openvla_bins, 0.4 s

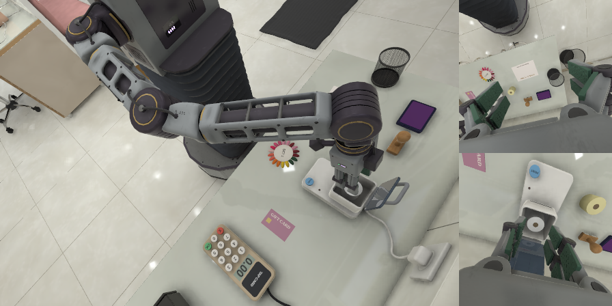R 294 55 545, 40 52 75, 63 -75 19, 46. L 286 -420 532, 26 42 87, 63 -76 18, 112. Camera 718, -26 -42 -87

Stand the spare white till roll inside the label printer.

91 91 105 128 128 128 105 128 128 128 128 128 128 255
